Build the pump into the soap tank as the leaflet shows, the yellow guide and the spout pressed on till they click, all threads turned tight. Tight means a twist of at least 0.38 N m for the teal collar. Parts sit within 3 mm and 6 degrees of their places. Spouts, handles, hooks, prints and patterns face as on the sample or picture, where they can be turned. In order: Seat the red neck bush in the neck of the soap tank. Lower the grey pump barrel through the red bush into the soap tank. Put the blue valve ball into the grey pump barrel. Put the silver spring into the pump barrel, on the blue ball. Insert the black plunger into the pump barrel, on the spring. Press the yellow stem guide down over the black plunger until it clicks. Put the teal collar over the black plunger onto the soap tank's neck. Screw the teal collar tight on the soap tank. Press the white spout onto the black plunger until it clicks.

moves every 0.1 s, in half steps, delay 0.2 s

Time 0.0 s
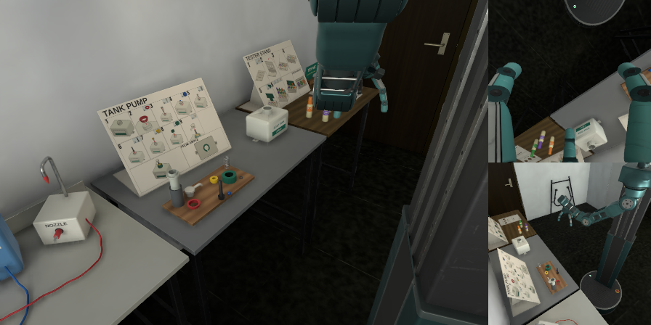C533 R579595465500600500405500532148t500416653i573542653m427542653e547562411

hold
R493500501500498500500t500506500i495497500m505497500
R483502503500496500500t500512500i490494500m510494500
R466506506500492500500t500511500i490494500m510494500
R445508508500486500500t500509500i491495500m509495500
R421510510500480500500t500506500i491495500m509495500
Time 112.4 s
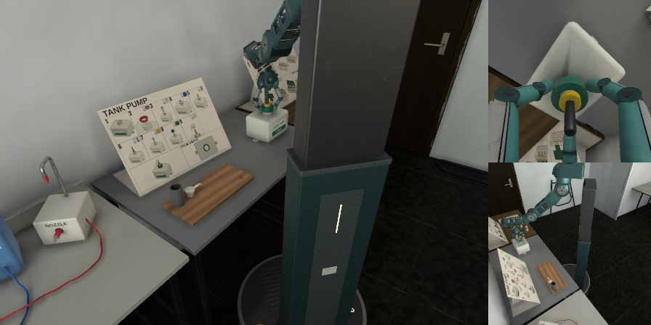C533 R524640576500600500410500543056t500464652i531518652m468518653e528562525

R500500497500390500500
R502500499500390500500
R502500499500392500500
R502502499500392500500
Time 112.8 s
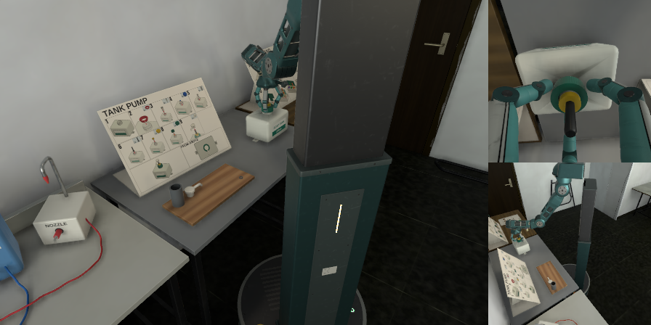C533 R524640576500600499412499453057t500463652i532519652m468519653e531578506

R500502500501392502500
R500500500501394502500t500502500i498499500m503499500
R502498499503414500500t500504500i496498500m504497500
R503500500502438499500
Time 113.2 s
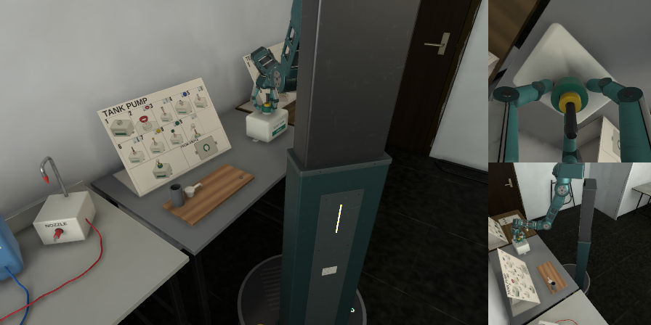C533 R524641576500600499473499404057t500463652i532519652m468518653e537584496

R501500502500462500500t500504500i496498500m504497500
R500500500500488500500t500502500i497498499m504498499
R502502499500534500500t500508498i489493496m512493496
R500502497500578500500t500514495i481489492m519489492
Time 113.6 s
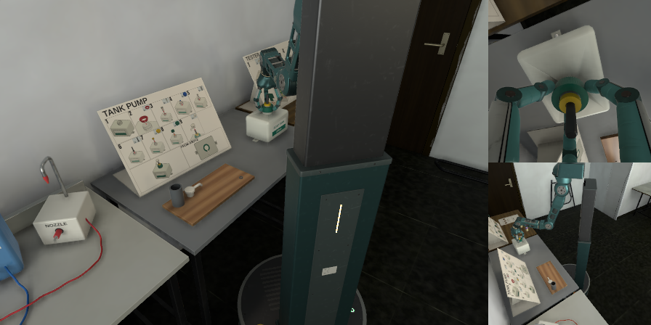C533 R524640576500600500503500400050t500467652i529517653m471517653e539585494

R500500500500598500500t500516494i480488491m521488490
R500500500499600498500i481489492m520489491
R500500500499600498500
R500500500500600500500
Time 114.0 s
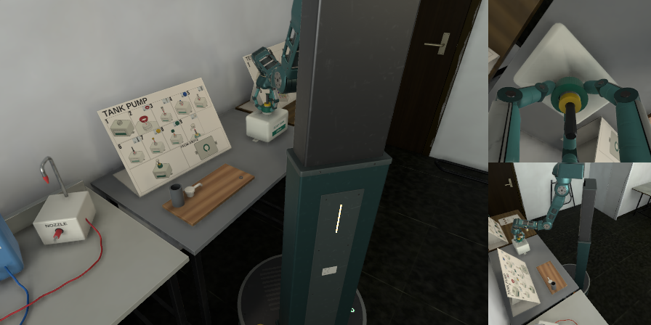C533 R524641576500600499442500419047t500468652i528516652m473516652e535582499

R500500500500600500500
R500500500500600500500
R500500500500600500500
R500500500500600500500
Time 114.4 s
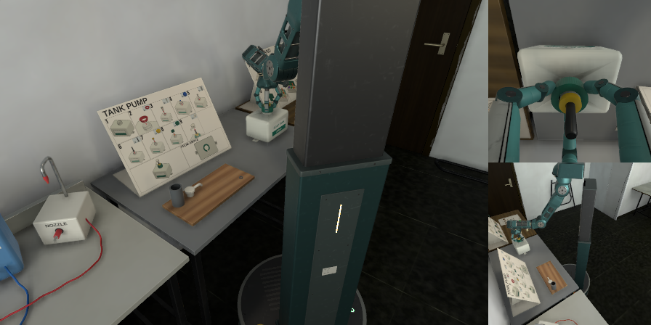C533 R524641576500600500402500481047t500468652i528516652m473516652e529575511

R500500500497600500500
R500498500498594501500t500511496i485491494m515491494
R502498499500564500500t500504499i495497499m505497499
R502498499500530500500t500499500i501500500m499500500
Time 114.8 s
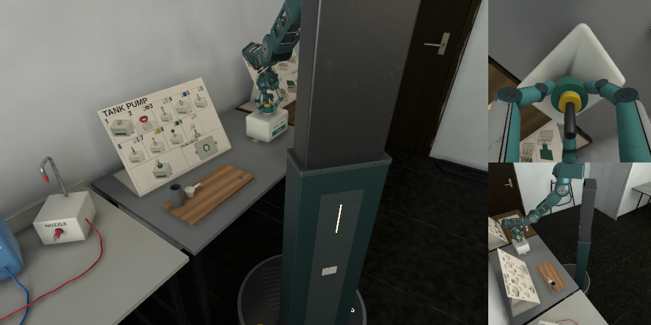C533 R524641576500600500410500544047t500468652i528516652m473516652e528565522

Rt500499500
R499500498500498500500t500498500i501501500m499501500
R500500500500488500500t500498500i502501500m499501500
R500500500500474500500t500498500m498501500
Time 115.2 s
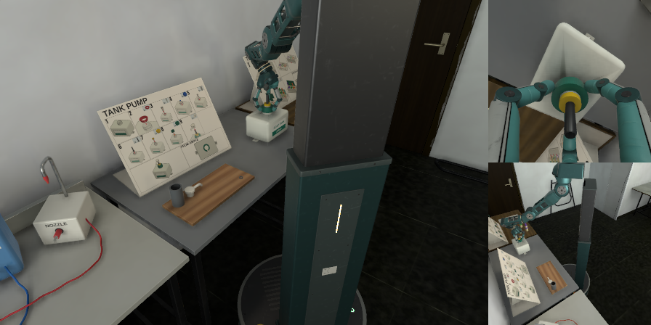C533 R524641576500600500421500562051t500466652i529517652m471517653e528560528

R500500500500444500500t500499500
R499502498500414500500i501501500m498501500
R499500498500398500500t500499500
R500500500500396500500i501501500m499501500
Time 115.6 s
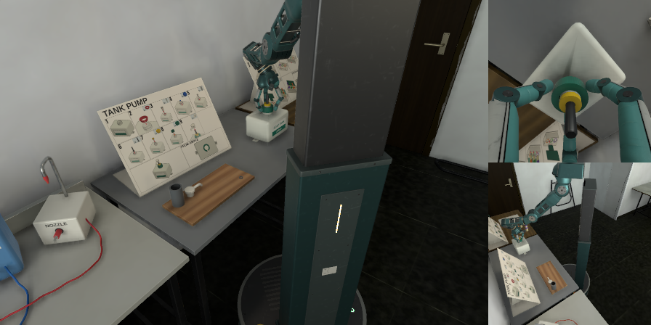C533 R524641576499600499403500526055t500464652i531518652m469518653e528567520

R500500500500396500500
R502500499502396499500
R500500497500396500500
R500502497500396500500
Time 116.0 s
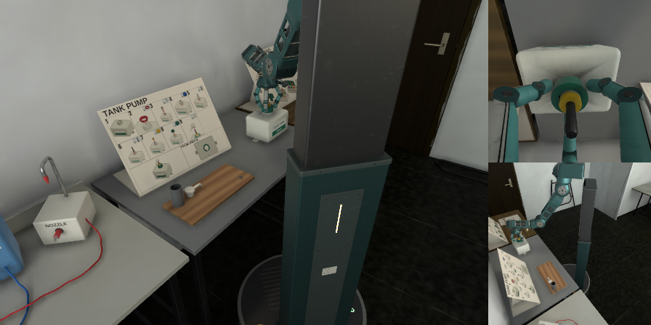C533 R524641576500600499409500459057t500463652i532518652m468519653e530576509

R502502499501398502500
R502500499501400502500t500502500i498499500m503498500
R501498502503416500500t500504500i496498500m505497500
R501500502502438499500t500504500
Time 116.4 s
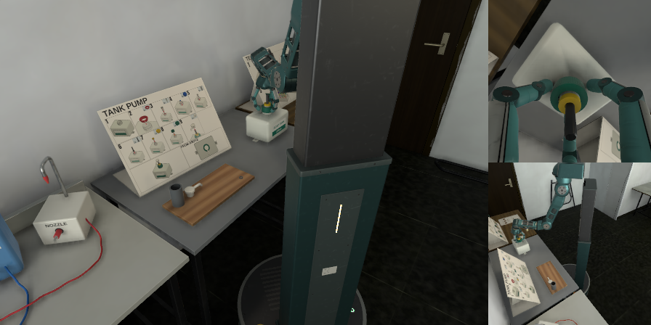C533 R524641576500600499473499404057t500463652i532518652m468518653e537584496

R501502502500462500500t500504500i496498500m504498500
R500500500500488500500t500501500i499499500m502499499
R502500499500536500500t500506498i491495497m510494496
R502502499498578501500t500512496i483490493m518490492
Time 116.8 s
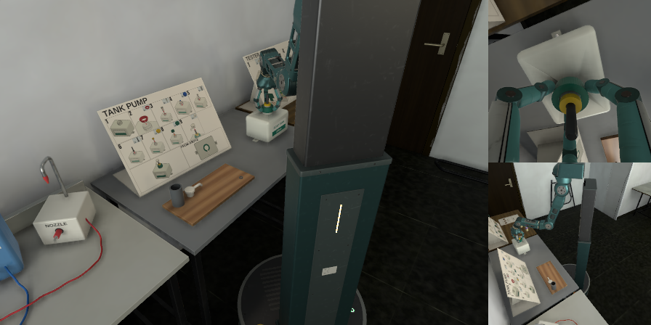C533 R524641576501600500503500400050t500467652i530517653m471517653e539585494

R500500500500596500500t500516494i479488491m522487490
R500500500499600498500
R500500500499600498500i481489492m521488491
R500500500500600500500
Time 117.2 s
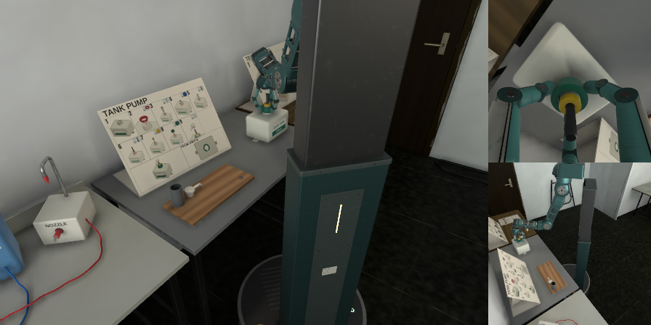C533 R524641576500600499442499419047t500468652i527516652m472516652e535582499

R500500500500600500500
R500498500500600500500
R500498500499600498500
R500500500499600498500
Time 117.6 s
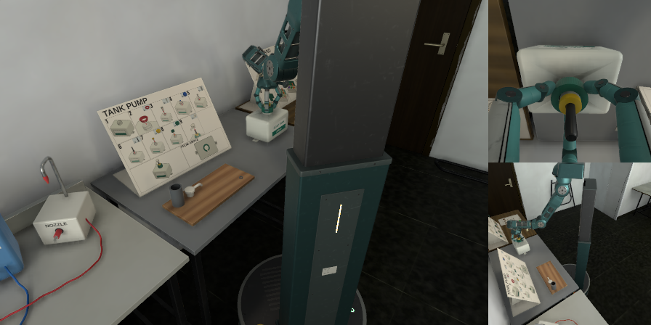C533 R524641576500600500402500480047t500468652i527516652m472516652e530575511

R500498500500600500500
R500498500500594500500t500511497i485492495m516491494
R502498499500564500500t500504499i495497499m506497499
R502498499500530500500t500499500i501500500m499500500
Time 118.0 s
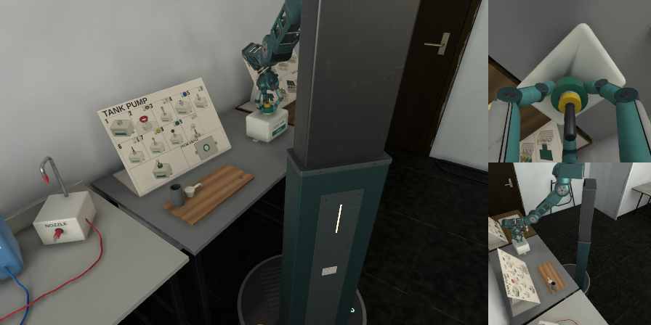C533 R524641576500600500414500551047t500468652i528516652m472516652e528562525

R500498500498512501500t500499500
Rt500498500i501501500m499501500
R500500500500500500500t500498500i502501500m499501500
hold
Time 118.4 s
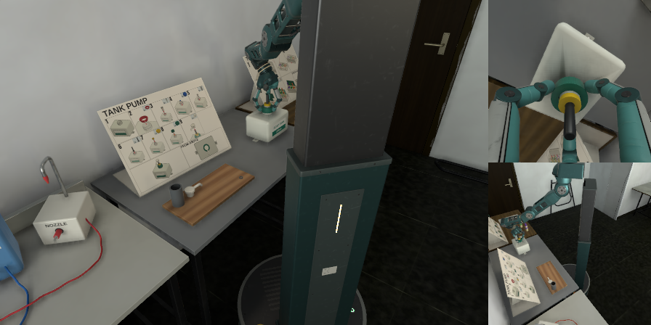C533 R524641576499600499423500563051t500466652i529517652m470517653e528558529

hold
R500500500500460500500i501501500m498501500
R500500500500422500500t500499500
R499502496500410500500i501501500
